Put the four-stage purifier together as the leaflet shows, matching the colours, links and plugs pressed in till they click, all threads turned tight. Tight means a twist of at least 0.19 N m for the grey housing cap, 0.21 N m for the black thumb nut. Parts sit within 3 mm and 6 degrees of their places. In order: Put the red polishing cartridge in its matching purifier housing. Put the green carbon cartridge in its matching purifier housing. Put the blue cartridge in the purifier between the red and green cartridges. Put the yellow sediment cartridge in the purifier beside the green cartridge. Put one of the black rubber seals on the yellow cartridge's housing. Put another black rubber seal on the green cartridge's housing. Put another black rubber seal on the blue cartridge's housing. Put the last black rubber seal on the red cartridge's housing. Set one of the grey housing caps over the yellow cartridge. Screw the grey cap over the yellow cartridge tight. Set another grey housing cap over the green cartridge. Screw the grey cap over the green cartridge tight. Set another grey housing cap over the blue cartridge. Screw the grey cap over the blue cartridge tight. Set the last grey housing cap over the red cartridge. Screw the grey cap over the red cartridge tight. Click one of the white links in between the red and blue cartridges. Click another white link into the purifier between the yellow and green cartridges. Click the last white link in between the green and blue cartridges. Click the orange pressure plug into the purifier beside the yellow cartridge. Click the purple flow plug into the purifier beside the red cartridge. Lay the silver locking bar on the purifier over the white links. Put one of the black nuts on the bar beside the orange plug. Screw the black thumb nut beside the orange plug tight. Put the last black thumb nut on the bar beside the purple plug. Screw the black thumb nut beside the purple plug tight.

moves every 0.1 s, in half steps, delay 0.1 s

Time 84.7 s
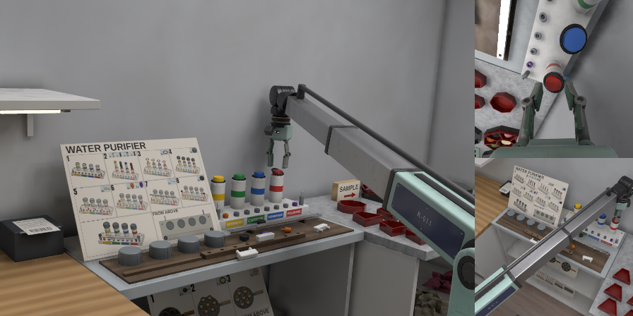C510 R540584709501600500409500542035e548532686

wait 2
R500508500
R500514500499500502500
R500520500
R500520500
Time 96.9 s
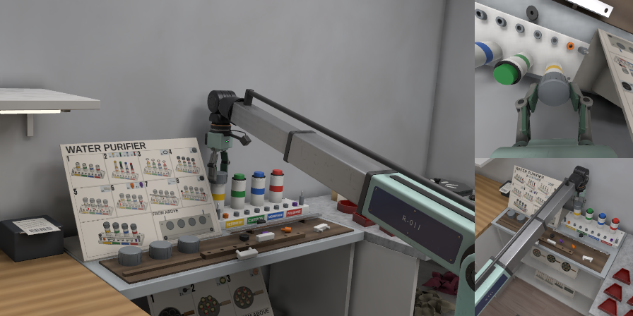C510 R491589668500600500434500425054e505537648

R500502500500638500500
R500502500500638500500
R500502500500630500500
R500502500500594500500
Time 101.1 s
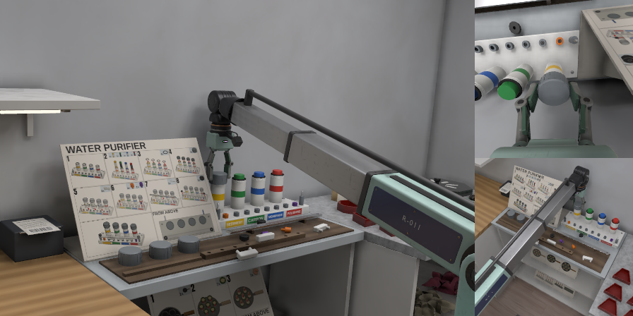C510 R491589668500600500410500456055e505537648

R500500500500630500500
R500500500500594500500
R500500500500552500510
R500500500500520500509
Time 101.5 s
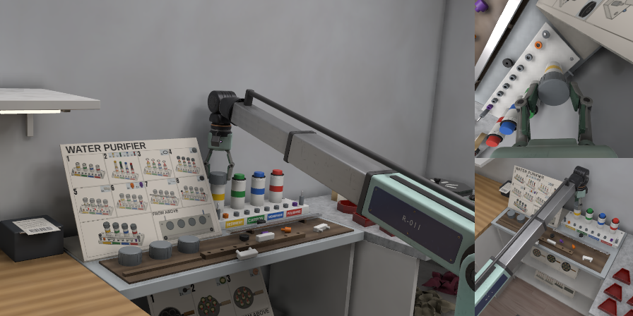C510 R491589668500600500401500514055e505537648

R500500500500500500500
R500500500500458500500
R500500500500414500500
R500500500500380500500
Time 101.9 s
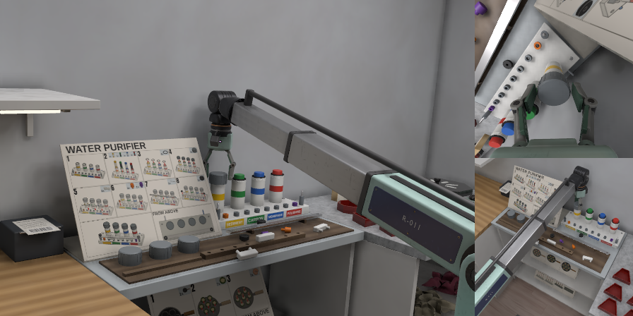C510 R491589668500600500400500497064e505537648

R500500500500366500500
R500500500500364500500
R500500500500364500500
R500500500500364500500
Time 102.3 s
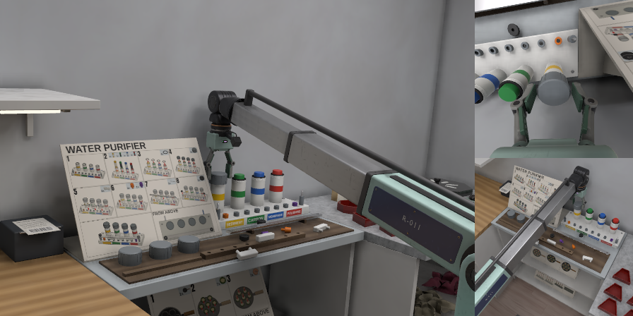C510 R491589668500600500430500428064e505537648

R500500500500362500500
R500500500500362500500
R500500500500362500500
R500500500502364501500
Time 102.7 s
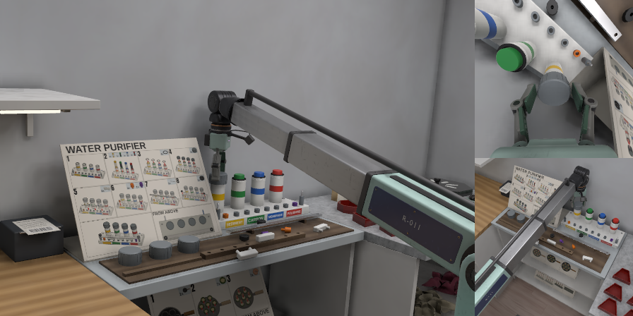C510 R491589668500600499502499400064e505537648

R500500500502364501500
R500500500502364501500
R500500500500370500500
R500500500500406500500
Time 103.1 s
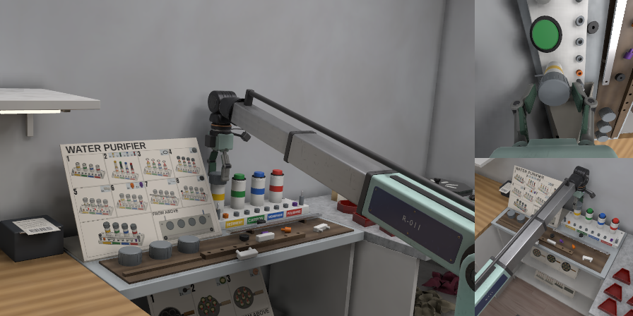C510 R491589668500600500571500430064e505537648

R500500500500448500500
hold
hold
hold
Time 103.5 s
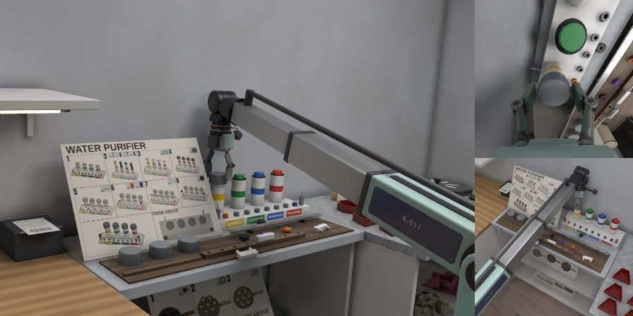C510 R491589668500600500585500448064e505537648

hold
R498500499500500500460
R498500499500506500460
R498500499500542500460
R500500500500584500500
R500502500500616500460
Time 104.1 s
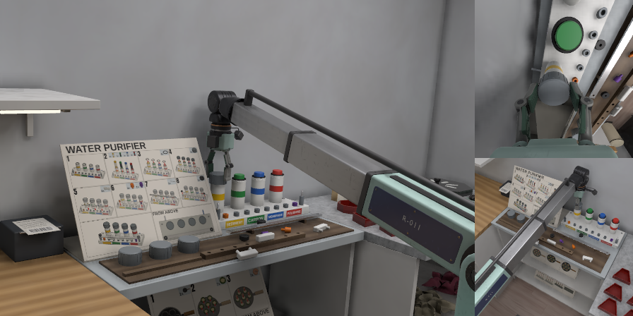C510 R491589668500600500574500432055e505537648

R500502500500632500490
R500502500500636500490
R500502500500638500490
R500502500500638500500
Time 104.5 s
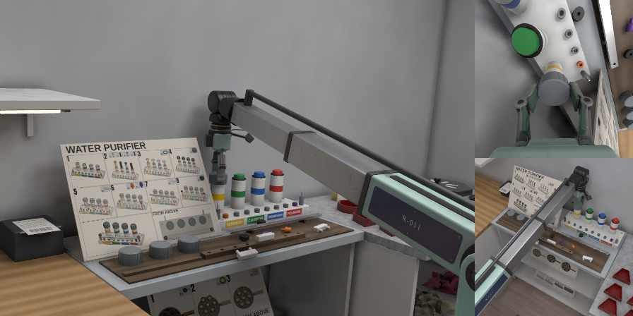C510 R491589668500600500507500400055e505537648

R500502500500638500500
R500502500500638500500
R500502500500638500500
R500502500500638500500
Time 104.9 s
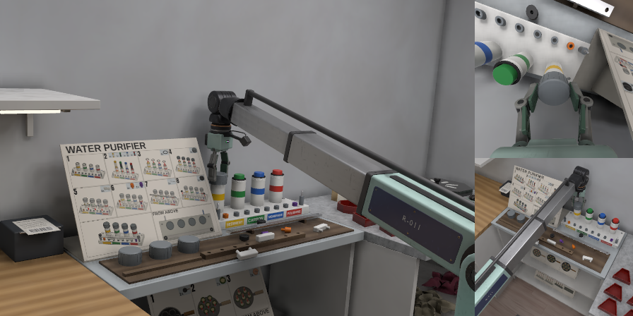C510 R491589668500600500434500425055e505537648

R500502500500638500500
R500502500500638500500
R498502499500630500500
R498502499500594500500
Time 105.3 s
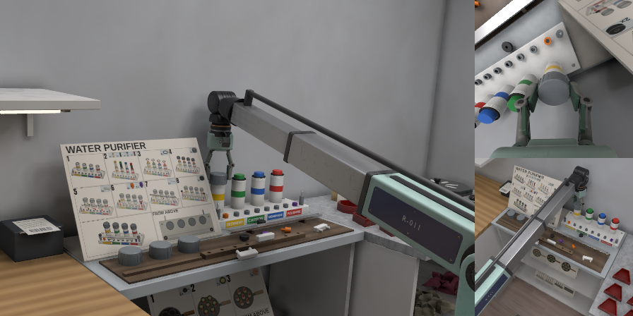C510 R491589668500600500400500493055e505537648

R498502499500552500510
R498500499500522500509
R500500500500500500500
R502498501500458500500
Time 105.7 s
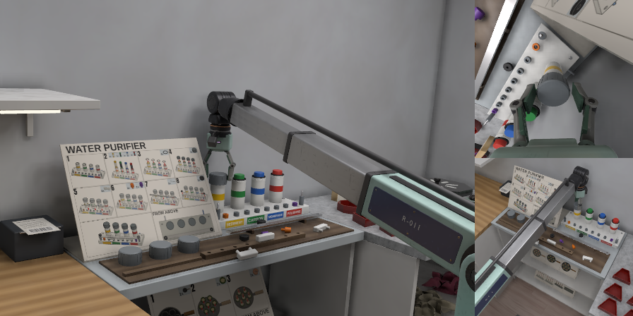C510 R491589668500600500401500516064e505537648

R502500501500412500500
R500500500500380500500
R500500500500368500500
R500500500500364500500
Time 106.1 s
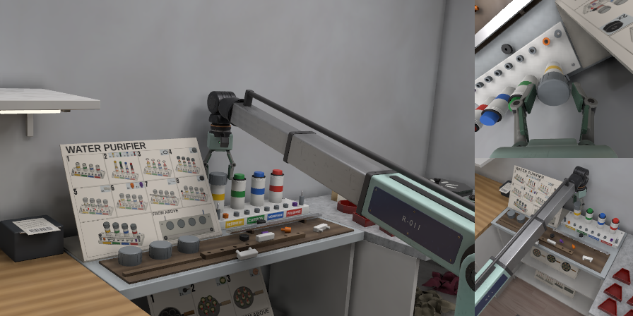C510 R491589668500600500408500461064e505537648

R500500500500362500500
R500500500500362500500
R500500500500362500500
R500500500500364500500
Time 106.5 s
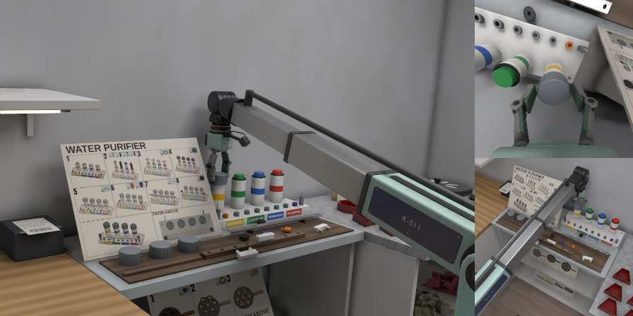C510 R491589668500600500463500407064e505537648

R500500500500364500500
R500500500500364500500
R500500500500362500500
R500500500500362500500
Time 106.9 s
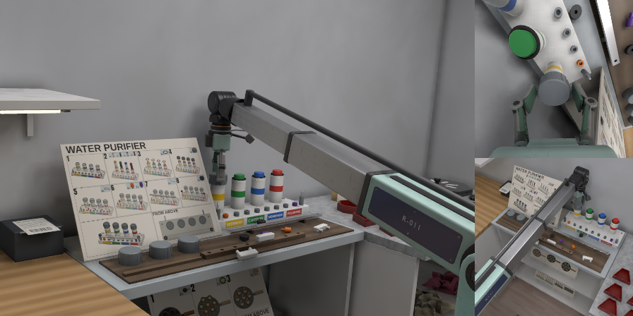C510 R491589668500600500540500408064e505537648

R500500500500370500500
R500500500500406500500
hold
hold
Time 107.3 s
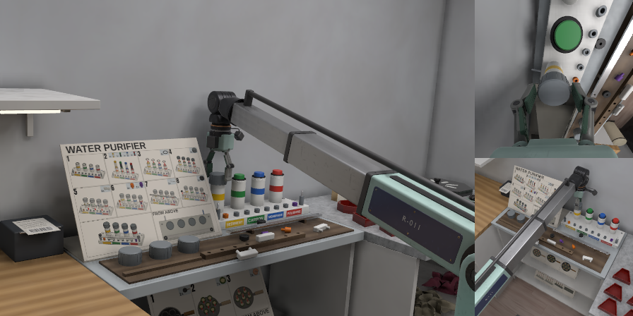C510 R491589668500600500584500446064e505537648

hold
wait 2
R500500500500498500460
R500500500500504500460
R500500500500542500460
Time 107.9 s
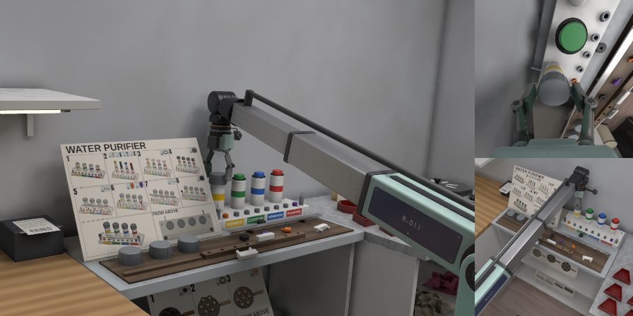C510 R491589668500600500585500448063e505537648

R500500500500586500460
R500500500500618500490
R500500500500632500490
R500500500500636500490
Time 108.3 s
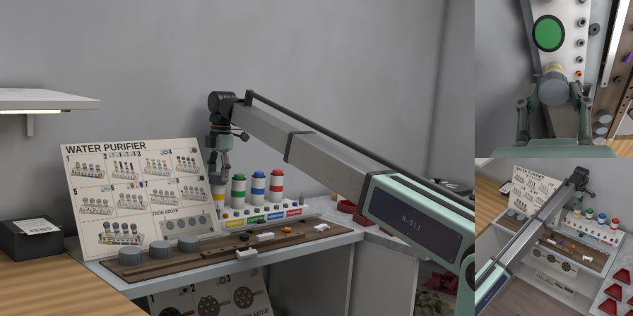C510 R491589668500600500544500410055e505537648

R500500500500638500500
R500500500500638500500
R500500500500638500500
R500500500500638500500
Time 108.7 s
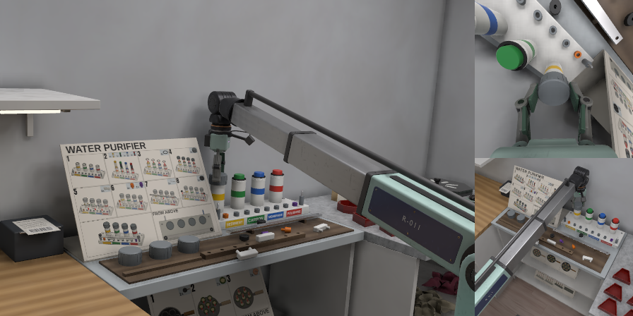C510 R491589668500600500468500405055e505538648

R500500500500638500500
R500500500500638500500
R500500500498638499500
R500500500498638499500
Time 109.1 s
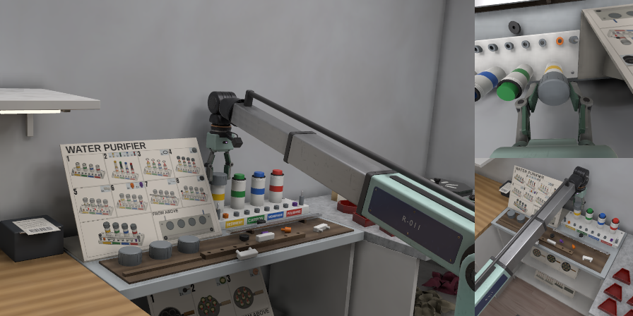C510 R491590668500600500410500456055e505538648

R498500499498630499500
R498500499500594500500
R498500499500552500510
hold
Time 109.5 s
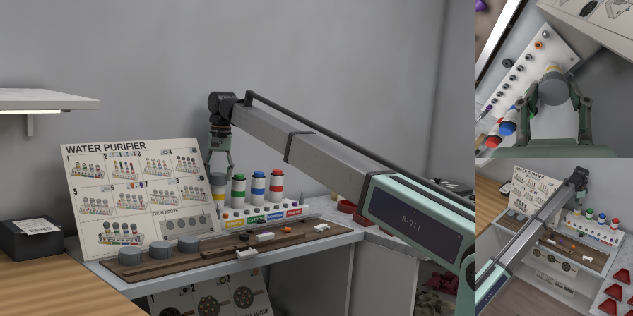C510 R491590668500600500401500514055e505538648

R500500500500500500500
R500500500500458500500
R502500501500414500500
R500500500500380500500
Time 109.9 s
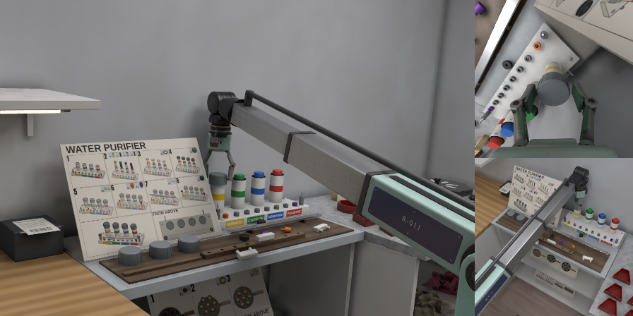C510 R491590668500600500400500497065e505538648

R500500500500368500500
R500500500500364500500
R500500500500362500500
R500500500500362500500
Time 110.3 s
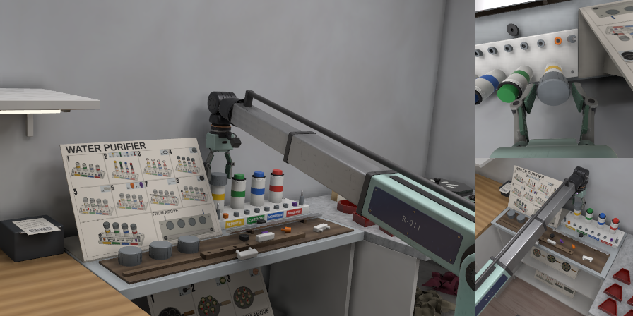C510 R491590668500600500430500428065e505538648

R500500500500362500500
R500500500500364500500
R500500500500364500500
R500500500500364500500
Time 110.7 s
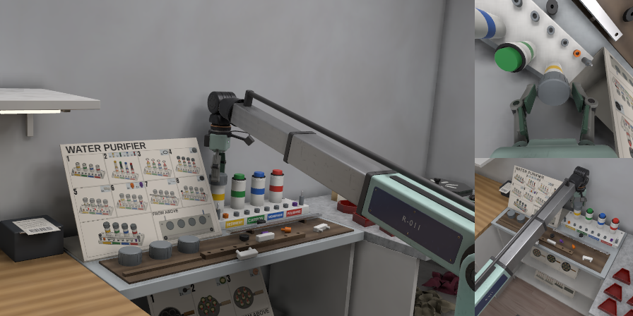C510 R491590668500600499501499400065e505538648

R500500500502362501500
R500500500502362501500
R501500498502370501500
R500500500500406500500
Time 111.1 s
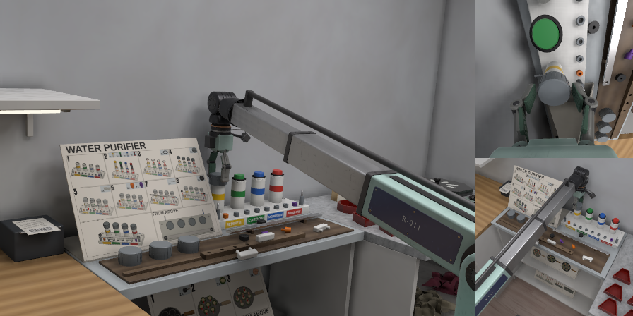C510 R491590668500600500571500430065e505538648

R500500500500448500460
R500500500500480500460
R500500500500500500460
R500500500500544500460
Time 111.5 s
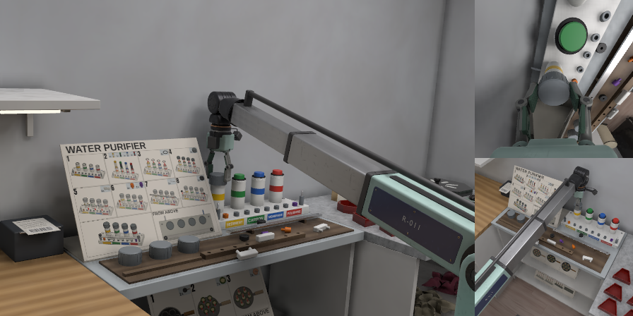C510 R491590668500600500585500448054e505538648

R500500500500588500490
R500502500500624500490
R500502500500638500490
R500502500500642500500
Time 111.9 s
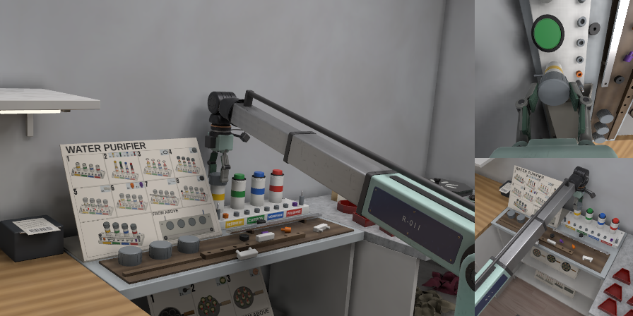C510 R491590668500600500542500409054e505538648

R500502500500642500500
R500502500500642500500
R500502500500642500500
R500502500500644500500
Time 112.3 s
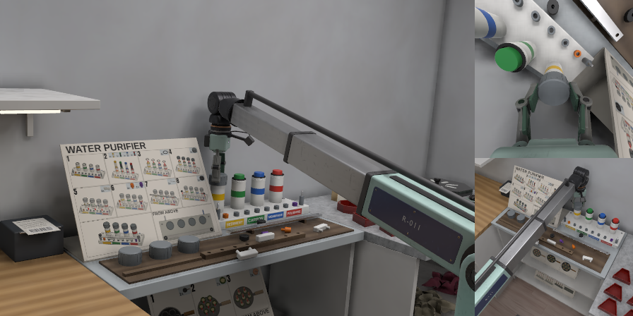C510 R491590668500600500463500407054e505538648

R500502500500636500500
R500502500500598500500
R500500500500554500500
hold
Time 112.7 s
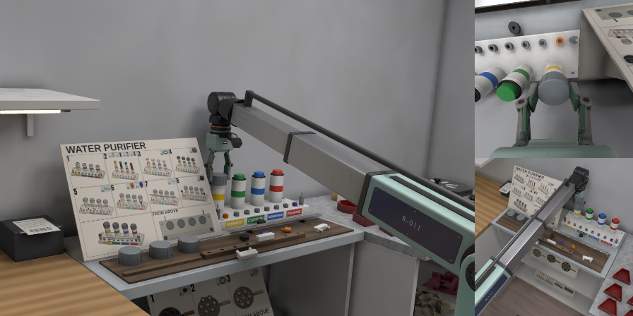C510 R491590668500600500416500445054e505538648

hold
hold
hold
R500500500500528500500
R500502500500556500500
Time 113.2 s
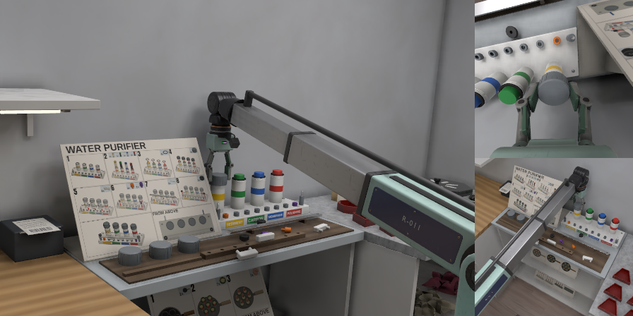C510 R491590668500600500415500448054e505538648

R501502498500578500500
R498502499500580500500
R498502499500560500500
R498500499500538500500
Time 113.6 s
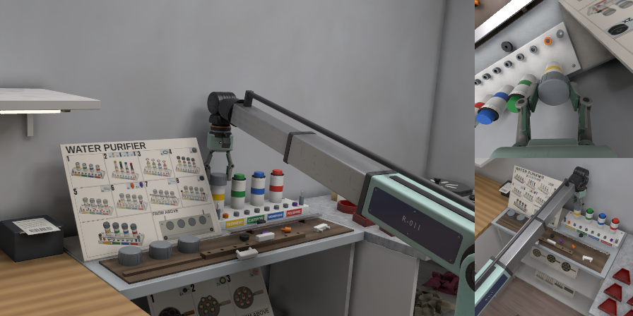C510 R491590668500600500402500483055e505538648

R500500500499522502490
R500500500499512502490
R500500500500508500490
hold
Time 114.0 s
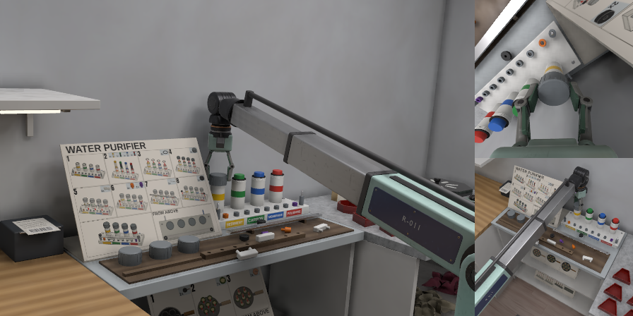C510 R491590668500600500400500492055e505538648

hold
hold
R498500499500506500511
hold
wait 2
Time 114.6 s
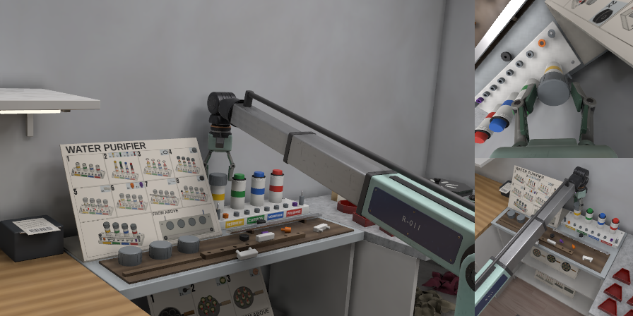C510 R491590668500600500400500494066e505538648

hold
hold
R502474501
R501442498
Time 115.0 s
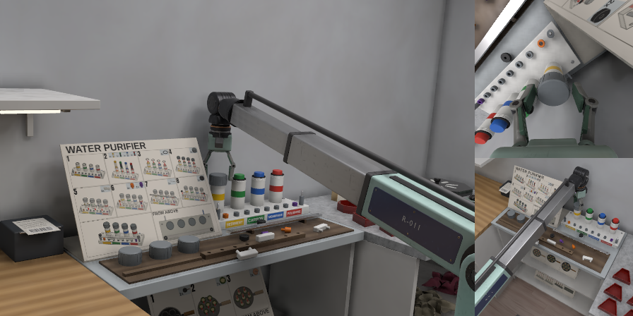C510 R491589668500600500400500495066e505537648

R500398496
R497370486500496500500
R492370459500484500500
R486390426500472500500
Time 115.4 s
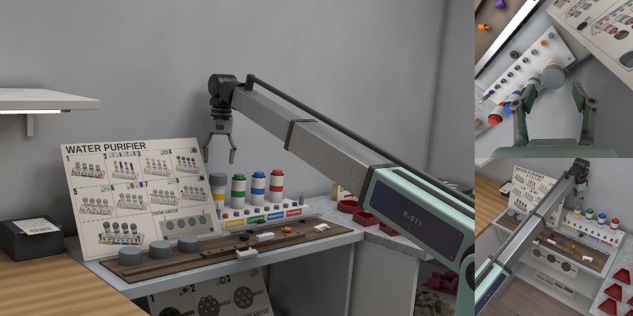C510 R491571666500600500400500493066e504521646

R480430386500458500500
R474464360500448500500
R470488343498442499500
R468496338498440499504
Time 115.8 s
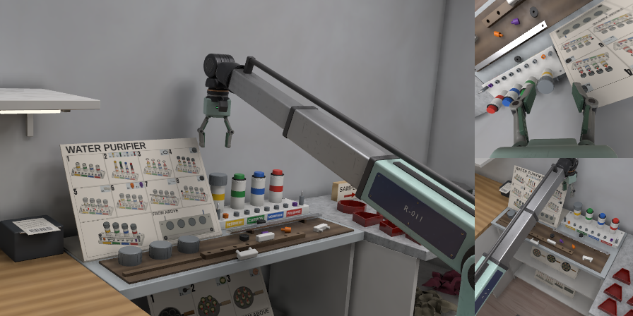C510 R487562645500600500406500466066e501513626

R468500338500440500500
R470500339500440500500
R470500339500440500500
R469504340498440499500
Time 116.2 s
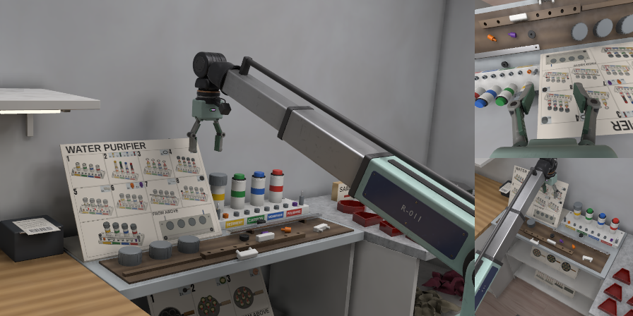C510 R481562618500600501423500436070e498513601

R470520349498444499500
R474544364498450499500
R480586400500462500500
R489622436499476502500
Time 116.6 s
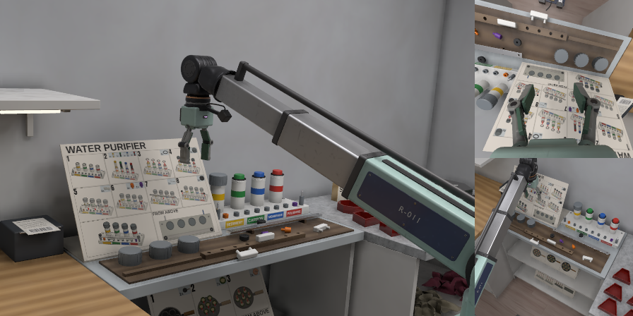C510 R477568595500600500445501416070e495519580

R493648471
R499660488
R499658497
R501648498
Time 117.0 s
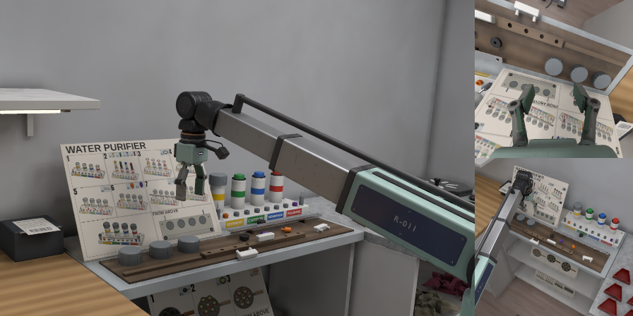C510 R476593591500600500450500414070e495542576

R500618500500500500500
R500584500
R500546500
hold
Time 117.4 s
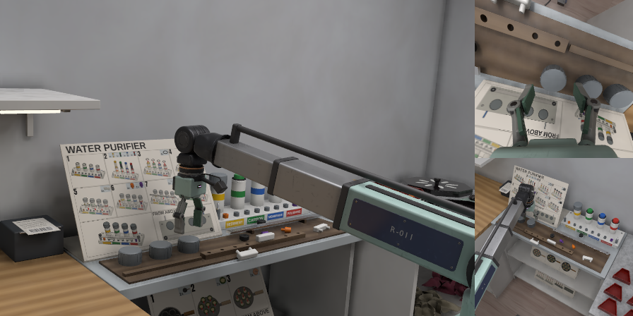C510 R476610591500600500450500414070e495556576

hold
hold
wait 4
R502518501
R503534499
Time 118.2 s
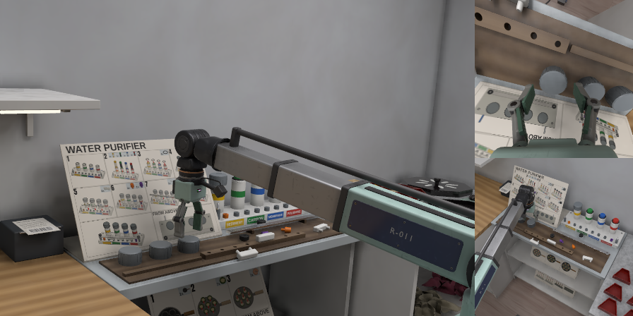C510 R476611591500600500450500414070e496557576

R502544501
R502540501
R500528500
hold
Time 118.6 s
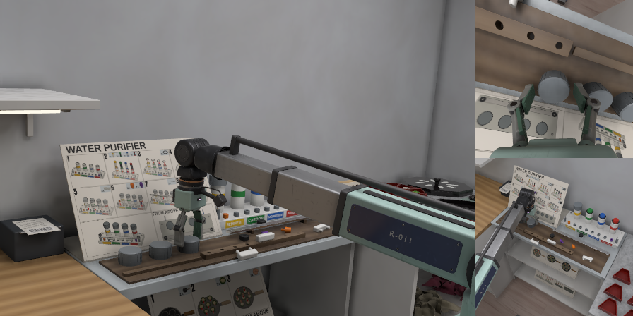C510 R477617591500600500450500414070e496563576

hold
R500500500
R500500500500500500460
R500500500500500500460
R500500500500500500460
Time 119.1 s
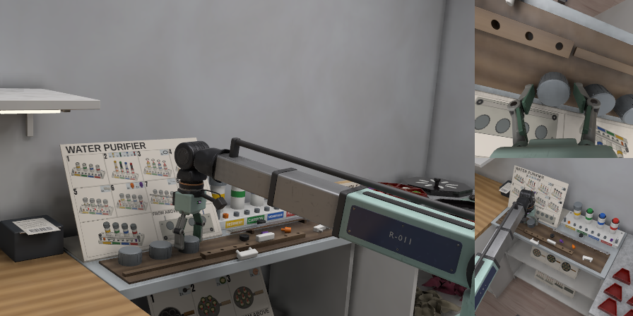C510 R476618591500600500450500414062e496564576

R500500500500500500460
R500500500500500500490
R500500500500500500490
R500500500500500500490
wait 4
R501478503500498500500
R503452508500496500500
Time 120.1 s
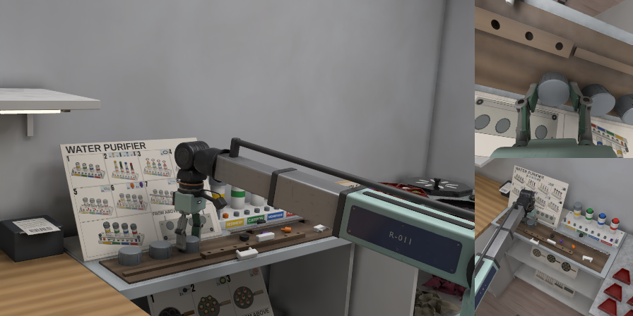C510 R476618591500600500450500414054e496563576

R511416529500486500500
R519392552500476500500
R525372572500466500500
R529364583500462500500
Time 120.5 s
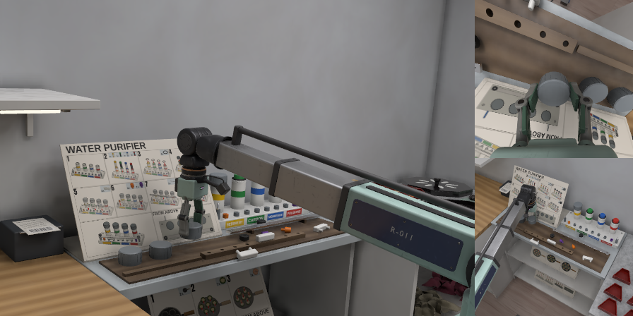C510 R478604597499600500457500409054e498549582

R532364592501456498500
R534372602501452498500
R541400621501444498500
R547430638500436500500
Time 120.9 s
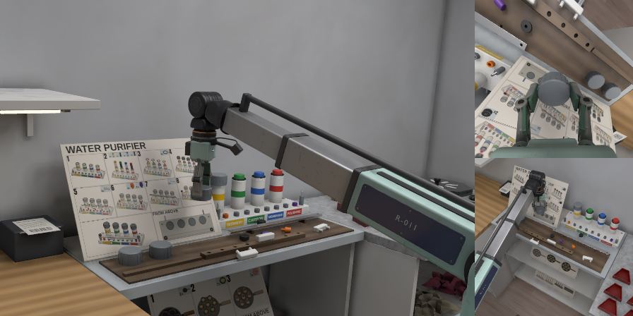C510 R484582612500600500482500402054e501530598

R552464651500430500500
R553484658500426500500
R557496660500424500500
R556502662501424498500
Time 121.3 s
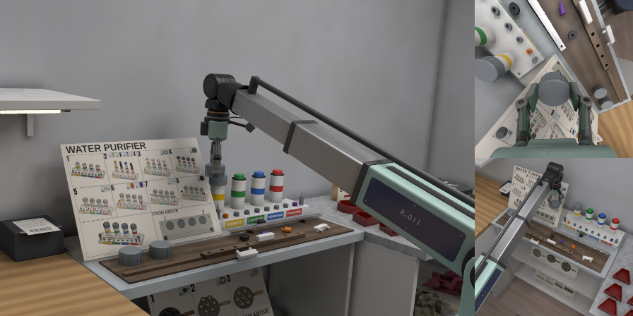C510 R492575637500600499522499402054e508525622

R556508662503424499500
R555514659502424501500
R553520650502428501500
R548522635500436500500
